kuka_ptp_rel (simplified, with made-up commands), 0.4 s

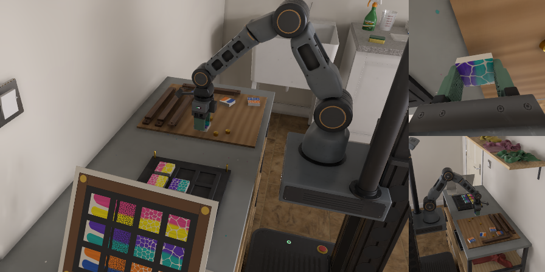R joints 5 27 110 0 43 -2, 490 -37 64, 0 0 -100, -6 -100 0, 51. Torso joints 489. Base. Camera 221 1071 737, 19 -82 -54, -97 -25 4

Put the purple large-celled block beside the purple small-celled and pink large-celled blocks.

PTP_REL {A1 -5.78, A2 -0.89, A3 0.56, A4 -0.55, A5 0.32, A6 22.06}
GRIP(40.9)
